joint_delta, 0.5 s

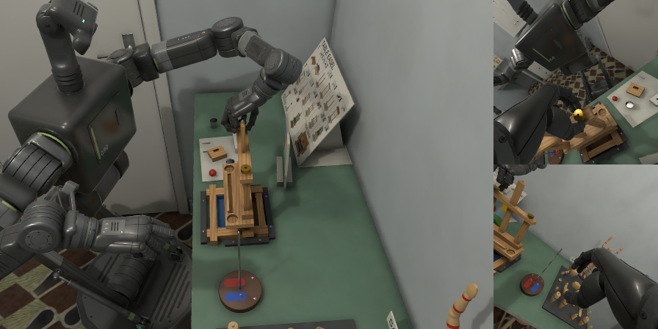R joints 146 104 -113 135 -90 57 -167, 372 -314 310, 38 18 -91, 82 38 42, 46, tips 15 16 124, 24 77 125, 6 77 125, -10 40 66, -21 39 59. L joints 108 28 -88 77 137 -111 -100, 418 125 291, 1 1 -100, 95 33 1, 24, tips 16 -28 124, 24 -67 125, 6 -67 124, -10 -40 62, -22 -40 55. Torso joints 273. Base. Camera 680 -717 1021, -20 68 -71, 96 28 0

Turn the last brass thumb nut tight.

R499501498500499499499499i500500500m500500500r500500500l500500500 L513557482544517600626502t500500500i500499500m500499501r500500505l500500505 T501 B500500500
